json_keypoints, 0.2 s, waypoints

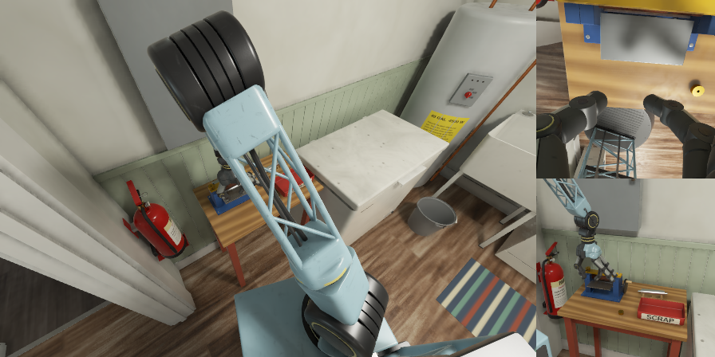R 613 174 168, -1 1 -100, 34 -94 -1, 42, tips 0 -34 176, 30 120 161, 0 31 179, -30 124 157. Camera 16 183 916, 64 -18 -75, -27 -96 0
{"arm": {"points": [613.4, 173.0, 288.0, 602.2, 203.5, 168.4, 623.1, 145.1, 167.7], "thumb": [0.0, -33.9, 176.1], "index": [30.3, 119.7, 161.4], "middle": [0.0, 31.5, 178.5], "ring": [-30.3, 124.3, 157.1]}}

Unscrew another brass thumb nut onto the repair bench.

{"arm": {"points": [631.8, 195.4, 293.6, 632.1, 227.1, 173.8, 630.4, 164.7, 173.5], "thumb": [0.0, -33.5, 176.0], "index": [30.3, 123.0, 158.2], "middle": [0.0, 31.6, 178.5], "ring": [-30.3, 124.1, 157.5]}}
